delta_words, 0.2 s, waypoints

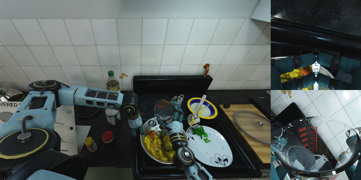R 171 466 366, -4 -2 100, 58 -81 1, 107, tips 19 -60 130, 19 63 130, -19 54 132, -19 -52 132. L 10 552 315, 15 99 4, -22 -1 98, 0, tips 19 8 107, 19 -7 107, -19 -7 107, -19 8 107. Base. Head 33 41. Camera 661, 0 66 75, 100 0 0

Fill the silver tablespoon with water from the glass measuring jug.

R up 1 tipaway 0 close 14t500533502i500450500m500458497r500541497 L left 1 near 1 tipaway 0 open 1t500499499i500501499m500501499r500500499 B500500500 E500500
